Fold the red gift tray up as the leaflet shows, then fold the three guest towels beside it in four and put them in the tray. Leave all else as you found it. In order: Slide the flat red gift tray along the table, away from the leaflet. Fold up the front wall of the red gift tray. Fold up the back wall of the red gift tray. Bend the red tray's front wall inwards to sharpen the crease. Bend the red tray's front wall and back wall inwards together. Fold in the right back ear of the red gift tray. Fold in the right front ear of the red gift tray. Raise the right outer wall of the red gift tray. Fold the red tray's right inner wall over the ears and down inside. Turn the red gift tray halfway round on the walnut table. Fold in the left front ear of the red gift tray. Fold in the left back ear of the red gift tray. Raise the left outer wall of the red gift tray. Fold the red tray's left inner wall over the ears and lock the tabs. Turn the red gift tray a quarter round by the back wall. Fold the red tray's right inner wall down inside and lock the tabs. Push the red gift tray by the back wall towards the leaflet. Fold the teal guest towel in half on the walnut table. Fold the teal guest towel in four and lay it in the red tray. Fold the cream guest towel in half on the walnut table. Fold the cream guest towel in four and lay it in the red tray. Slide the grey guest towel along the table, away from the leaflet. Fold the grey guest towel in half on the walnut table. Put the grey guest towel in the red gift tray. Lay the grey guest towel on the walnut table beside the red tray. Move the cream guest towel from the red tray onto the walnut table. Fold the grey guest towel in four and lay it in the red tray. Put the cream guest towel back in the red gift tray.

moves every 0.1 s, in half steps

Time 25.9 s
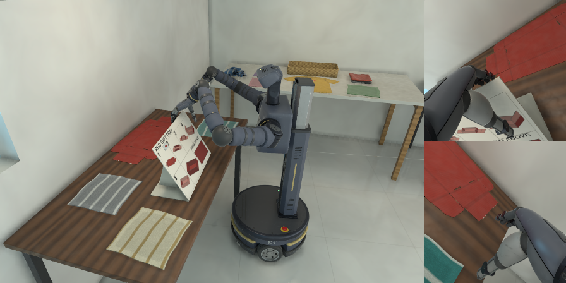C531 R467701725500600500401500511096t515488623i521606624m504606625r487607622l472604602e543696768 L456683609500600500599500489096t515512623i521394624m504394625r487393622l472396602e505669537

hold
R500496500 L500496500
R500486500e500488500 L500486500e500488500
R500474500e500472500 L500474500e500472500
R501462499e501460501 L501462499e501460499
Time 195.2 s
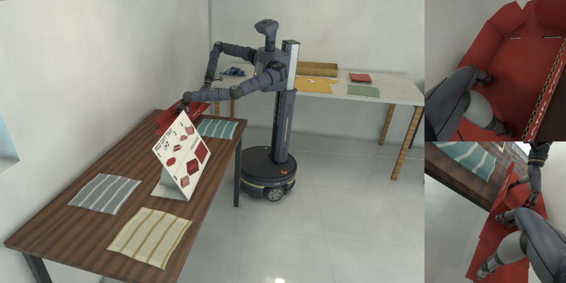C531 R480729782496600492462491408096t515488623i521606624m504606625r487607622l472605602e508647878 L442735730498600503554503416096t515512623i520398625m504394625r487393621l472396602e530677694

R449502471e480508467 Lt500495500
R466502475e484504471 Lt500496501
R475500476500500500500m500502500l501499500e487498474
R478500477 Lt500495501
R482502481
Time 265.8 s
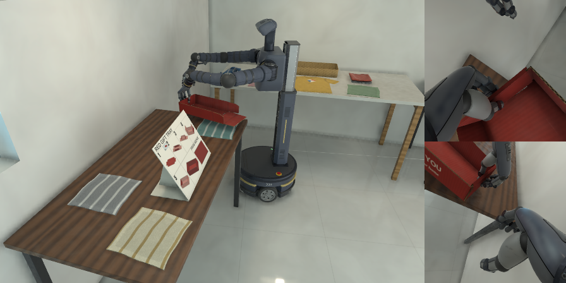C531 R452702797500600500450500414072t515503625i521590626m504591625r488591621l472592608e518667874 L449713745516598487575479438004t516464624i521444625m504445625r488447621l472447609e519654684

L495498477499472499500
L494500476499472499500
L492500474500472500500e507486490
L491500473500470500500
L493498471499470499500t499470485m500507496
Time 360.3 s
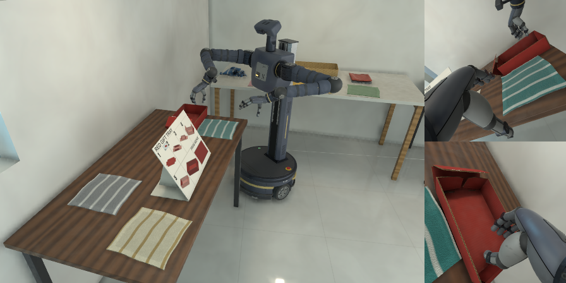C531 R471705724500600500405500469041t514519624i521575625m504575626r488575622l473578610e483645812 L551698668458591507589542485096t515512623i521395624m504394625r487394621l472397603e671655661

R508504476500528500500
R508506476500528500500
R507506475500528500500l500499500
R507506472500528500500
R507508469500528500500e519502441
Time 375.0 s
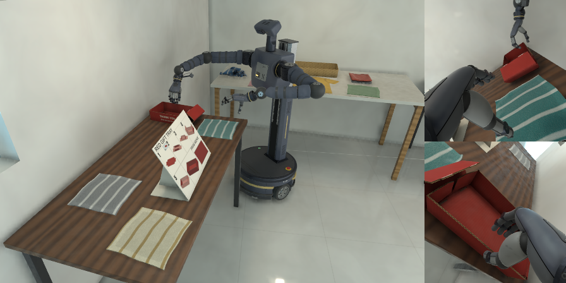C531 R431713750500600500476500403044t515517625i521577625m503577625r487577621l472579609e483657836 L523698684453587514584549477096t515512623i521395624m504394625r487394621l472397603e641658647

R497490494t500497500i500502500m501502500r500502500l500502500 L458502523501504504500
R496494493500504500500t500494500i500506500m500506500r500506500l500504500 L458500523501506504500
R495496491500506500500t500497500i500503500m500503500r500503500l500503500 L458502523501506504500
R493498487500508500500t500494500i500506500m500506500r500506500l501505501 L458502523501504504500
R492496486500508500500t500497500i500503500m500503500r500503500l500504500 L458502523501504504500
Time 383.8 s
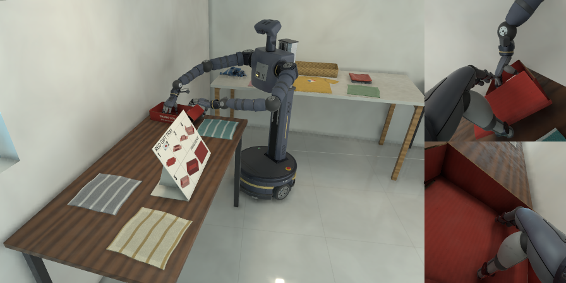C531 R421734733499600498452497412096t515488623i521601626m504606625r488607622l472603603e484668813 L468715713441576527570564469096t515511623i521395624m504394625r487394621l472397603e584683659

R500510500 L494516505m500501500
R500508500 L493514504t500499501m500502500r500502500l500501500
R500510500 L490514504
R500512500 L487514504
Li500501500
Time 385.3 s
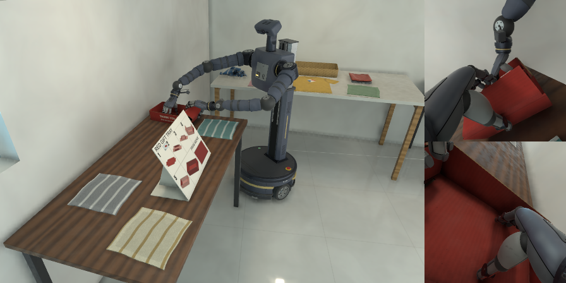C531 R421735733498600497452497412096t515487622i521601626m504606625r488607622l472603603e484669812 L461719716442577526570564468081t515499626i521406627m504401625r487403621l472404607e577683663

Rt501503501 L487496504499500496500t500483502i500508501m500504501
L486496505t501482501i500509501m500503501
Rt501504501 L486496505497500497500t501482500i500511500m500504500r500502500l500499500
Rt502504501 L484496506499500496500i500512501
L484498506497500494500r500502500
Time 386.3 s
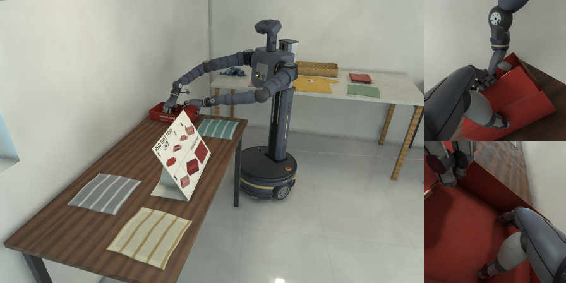C531 R421735733498600498452497412096t514489623i521602625m504607625r488607622l472603603e484669812 L456718718452585522578553465075t514497626i520409626m504407626r487407621l472407608e567669667

Rm501498501 L494504505495500488500t502477500
L494504503495500488500r500504500
L496502501t503476499i500513500m500504500l500502501
L496500501499500499500r500504500
Lr500504500
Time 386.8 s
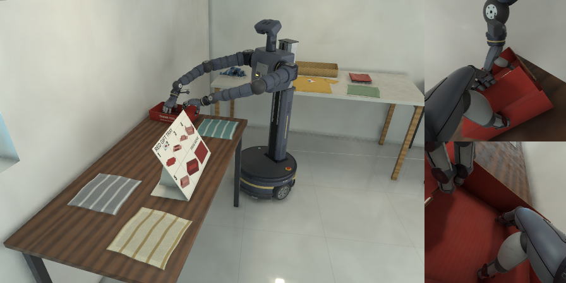C531 R421735733498600497452497412096t515488623i521602625m504607626r488607622l472603603e484669812 L456719718459590518582545463072t515496626i520410626m504409626r487409621l472408608e562660669

Rt503503500m501498500
Rm501498500
Lr500504500
Rt504503501m501497501
Rm501496501
hold
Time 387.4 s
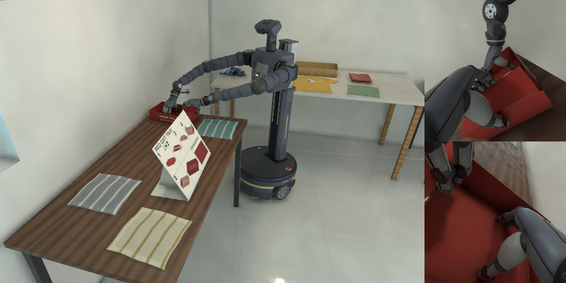C531 R421735733498600498452497412096t515488622i521602625m504607625r488607622l472603603e484669812 L456720718459590518582544463072t515496626i521410626m504409626r487410621l472409609e562660669

hold
Rt503504501
Lr500502501
hold
Lr500503500
Rm500496501
hold
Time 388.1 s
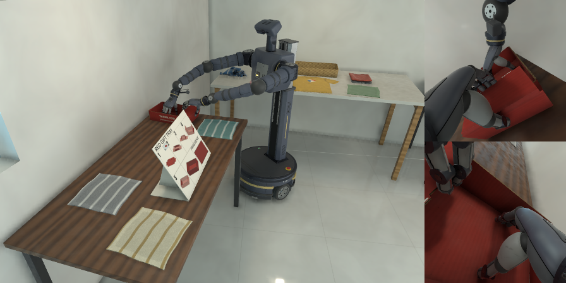C531 R421735733498600498452497412096t515489622i521602625m504607625r488607622l472603603e484669812 L456720719459590518582544463071t515496626i521411626m504409626r487410621l472409609e562660669

hold
hold
Rt504503501m501497500
hold
hold
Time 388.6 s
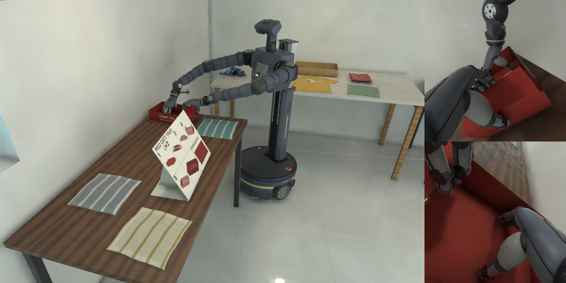C531 R421735733498600498452497412096t515489622i521602625m504605625r488607622l472603603e484669812 L456720719459590518582544463071t515496626i521411626m504409626r487410621l472409609e562660669

hold
Rm502499501
hold
hold
Rm501499501
Rt504502500 Lm500502499
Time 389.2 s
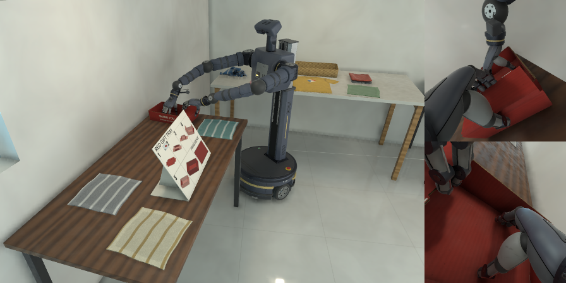C531 R421735733498600498452497412096t515490623i521602625m504606625r488607622l472603603e484669812 L456720719459590518582544463071t515496626i521411626m504409626r487410621l472409609e562660669

Rm501499500
Lt501476498r501502500
Rm500499500
hold
Rt505502501 Lt501477499
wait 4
Rt504502500
Rm500500501
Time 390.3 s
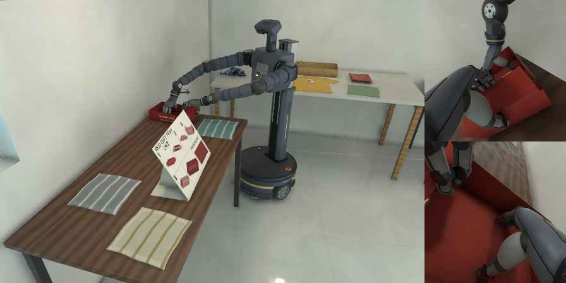C531 R421735733498600498452497412096t517490623i521602625m504606625r488607622l472603603e484669812 L456720718459590518582544463070t515495625i521411626m504409625r488410621l472409609e562660669

hold
hold
Rt502501500
hold
hold
hold
Rm501500500
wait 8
Rt501502501
hold
Rm500500499
hold
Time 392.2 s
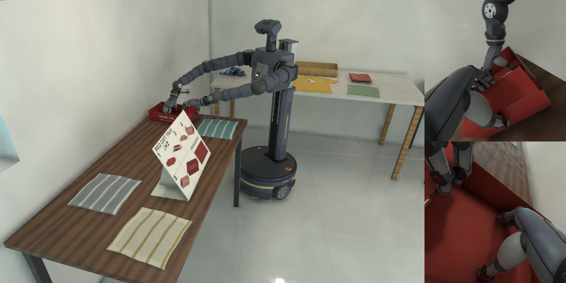C531 R421735733498600498452497412096t516490622i521603625m504606625r488607622l472603603e484669812 L456720718459590518582544463070t515495625i521411626m504409625r488410621l472409609e562660669

hold
Rt502502500
Rm500500501
hold
hold
hold
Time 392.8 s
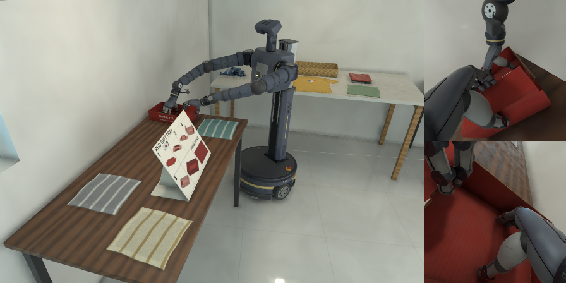C531 R421735733498600498452497412096t516490622i521603625m504607625r488607622l472603603e484669812 L456720718459590518582544463070t515495625i521411626m504409625r488410621l472409609e562660669

L493494504t501479499i500510500r500502500
L488492505t501491500i500504500m500501500r500501500
L490490507503500503500t500501500i500499500m500499500r500499500
L494492505503502506500l500499500
Rm500499501 L500494503505502509500t500499500i500498500m500498500r500498500l500498499
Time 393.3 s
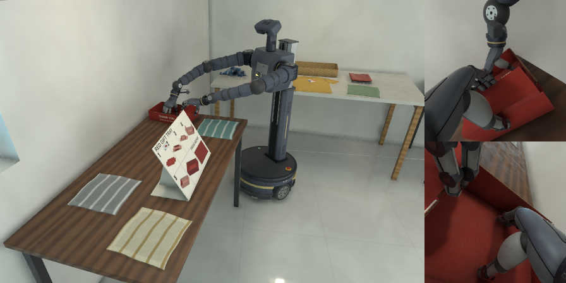C531 R421735733498600498452497412096t516490622i521603625m504607625r488607622l472603603e484669812 L454719719458589519581546463076t515500625i521410626m504409625r488409621l472409608e562660670

L500494500507500513500i500499500r500499500
L501496499508500514500t501500501i500497500m500496500r500496500l500496498
L503494494508500514500t501502501i500495500m500494500r500493500l500493497
L503494497506500516500t501506500i500493500m500493500r500491500l499490496
L501498499507500513500t501504500i500497500m500497500r500496500l499493497
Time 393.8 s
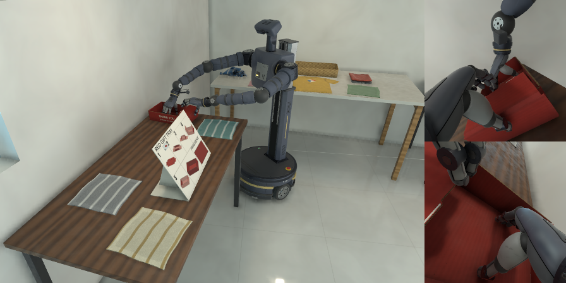C531 R421735733498600498452497412096t516491622i521603625m504607626r488607622l472603603e484669812 L455716719446581524574559466087t515505625i521403626m504402625r488402621l473405607e568674667

Rm500498500 L500500497505500509500
L499500499503500506500t500499500
L497502500t500498500
Lt500497500
hold
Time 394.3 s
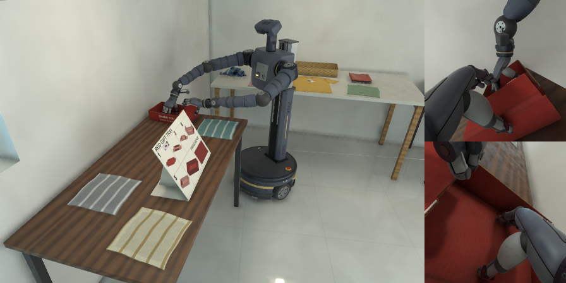C531 R421735733498600498452497412096t516491622i521603625m504607625r488607622l472603603e484669812 L455716719443578526571563468090t516507624i521403626m504401625r488401621l472401605e570678666

Lt499499500i500502499m500503500r500503500
Lt499493501i500501500m500502500r500506500l500505502
Lt500483502i500505501m500504500
Lt500473502i500510502m500506500
Lt500480501i500508501m500505500
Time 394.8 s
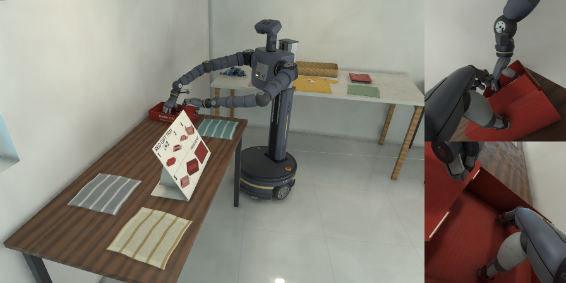C531 R421735733498600498452497412096t516491622i521603625m504607625r488607622l472603603e484669812 L455716719443578526571563468072t515494626i521409627m504406625r488407621l472406607e570678667

Rm500497500 L499502501499500499500t500491500i500504500m500504501r500504500l501503501
L499504501499500496500t500503499i500498499m500501500r500505500l501504502
L499504501499500496500t500504499m500501500r500505500
Rm501498501 L500506500499500496500t500502499i500499499m500501500r500504501l500504501
L501508499497500494500i500502499m500502500r500503501
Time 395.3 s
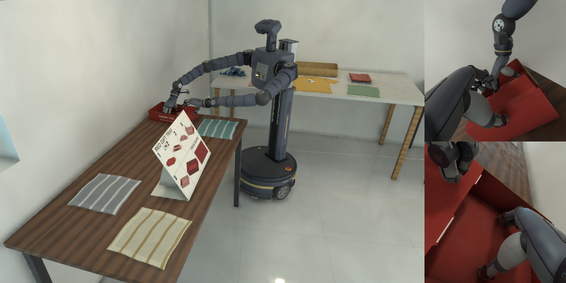C531 R421735733498600498452498412096t516491622i521604625m504606625r488607622l472603603e484669812 L455717719445580525573560467066t515492625i521411626m504410625r488412621l473410609e569676666

L500508497496500493500t500498500m500503500r500503500l500503500
L500508500496500490500t500496500i500503500m500504500r500504500l500503500
Rm500498501 L499506499496500490500t500495500i500503500m500504500r500504500l500504500
L499506499496500493500i500503500m500503500r500503500
L499506499496500493500t501495500i500504500m500503500r500503500l500503500
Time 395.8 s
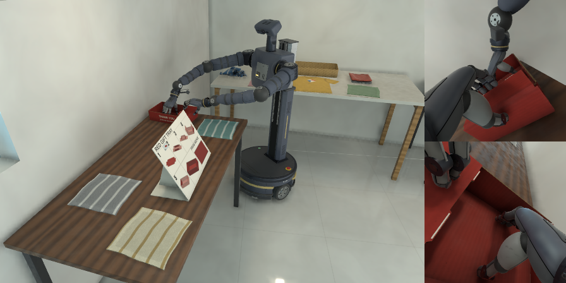C531 R421735733498600498452497412096t517491622i521604625m504606625r488607622l472603603e484669812 L456718719451584522577554465058t515488625i521416625m504415625r488418622l473416609e567670667

L499504501496500490500t500495499i500504500m500504500r500504500l500503500
L497502500497500491500t500495499i500504500m500504500r500504500l500503500
L497502500499500496500t500502500i501500500m500501500r500498500l500497500
Rm499499500 L497502500499500499500t500503500
Ll500497500
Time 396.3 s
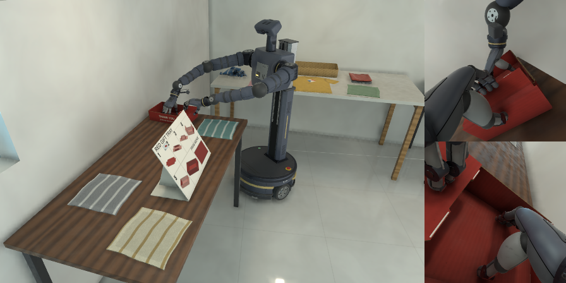C531 R421735733498600498452497412096t517491622i521604625m504606626r488607622l472603603e484669812 L456719719456587520580549464054t515488625i521419626m504418625r488419622l472416609e564664668

L499502499t500502500i500499500
hold
Rt501501500
L496504498t500499500
hold
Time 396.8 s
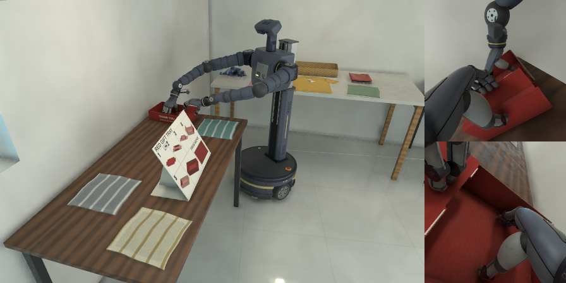C531 R421735733498600498452497412096t516491622i521604625m504606625r488607622l472603603e484669812 L456719719456587520580549464057t515490625i521418626m504418625r488418622l472415609e564664668

hold
Lt500498500
hold
Lt500497500
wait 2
Rm500499501 Lt500497500
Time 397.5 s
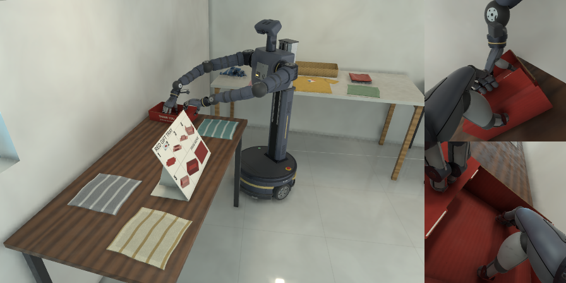C531 R421735733498600498452497412096t516491622i521604625m504606625r488607622l472603603e484669812 L456719718456587520580549464057t515489625i521418626m504418625r488418622l472415609e564664668

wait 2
Lt500497499
hold
Rt501501501
Rm500499500
hold
Lt500498500
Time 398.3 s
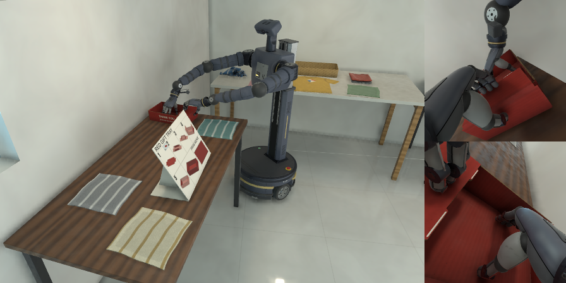C531 R421735733498600498452497412096t516491623i521604625m504606626r488607622l472603603e484669812 L456719718456587520580549464055t515488624i521418626m504418625r488418622l472415609e564664668

Rt501501500
Rm501500500 Lt500498501
hold
hold
L499502499t500497500
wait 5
Lt500499500
hold
hold
Rm499500500
Rm499500500
Rm500499500
Rm501500500
hold
hold
hold
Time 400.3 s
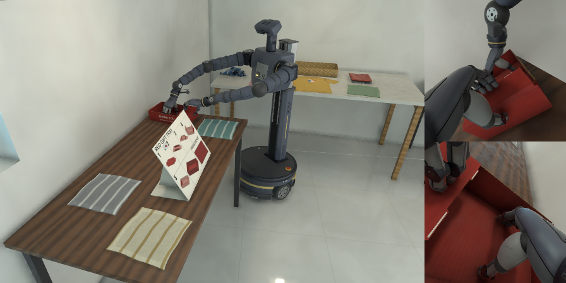C531 R421735733499600498452498412096t516491622i521604625m504607625r488607622l472603603e484669812 L456719718456587520580549464055t515488625i521418626m504418625r488418622l472415609e564664668

L494508514497502491500i500501500r500503500l500503500
Re499506501 L485508511495500486500r500502500e446396556
L484506506492498483500t501494500i500503500m500502500r500505500l500505500
L489502494492498483500t501487498i500506499m500504499
L493502490492500483500t501479497i499510499m500505499e462426582
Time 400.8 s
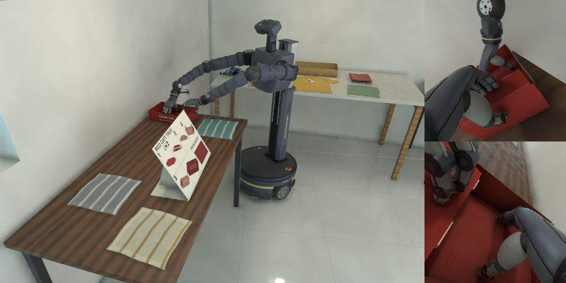C531 R421735733499600498452498412096t516491622i521604625m504607625r488607622l472603603e484669812 L454721720466593516585538462049t515485624i521421625m504420625r488422622l472421609e553641683

Rm499499501 L496504493489500483500t501476495i499511499m500506499e478464553
L497508500492500483500t500484497i500506500m500503500e488488531
L496506501494498484500t500487498i500506500m500505500r500505500l500505500e491494522
L497508503494500484500t500497500i500501500m500501500r500502500l500502500e492502515
Rm501499500 L496510501491500484500t500501501r500502500l500502500e493512510
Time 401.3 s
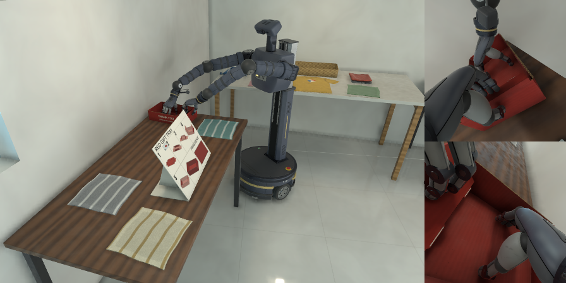C531 R421735733498600498452497412096t514492622i521604625m503607626r488607622l472603603e484669812 L455722719480598509589522460031t515474624i521430625m504427624r488426622l472424609e549636692

Rt503500500 L497514500491500484500t501501500m500501500e492512512
L499516499494498484500t499503501i500498501m500500501r500502500l500502500e490512515
Rt504500500 L501516499495498486500t499500500i500499500m500499501r500506500l500506500e491510514
L501516499495500488500t500494499i500502500m500499500l500505500e492510512
Rm501499500 L501514499496500490500e492510512
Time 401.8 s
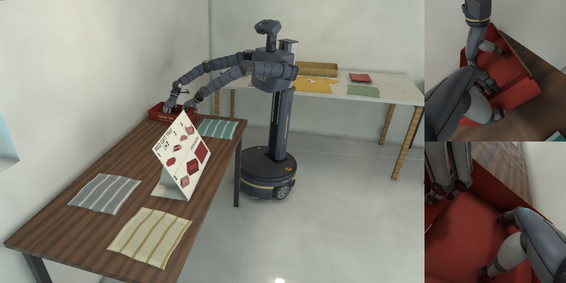C531 R421735733498600498452497412096t515492622i521604625m504607625r488607622l472603603e484669812 L455725718493600503591507459033t515475624i521429625m504426625r488431622l472429609e547639696

L501514499496500490500t500494499i500503500m500501500l500501500e494510511
L501512499496500493500t500496499i500503499m500502500l500501500e497506508
Rm501498501 L501510499497500494500t500496499i500504499r500502500l500502500e497506506
L503508497499500496500t500495499i500505499m500502499e499508499
Rm500498501 L503506497t500494499m500502500e500506494
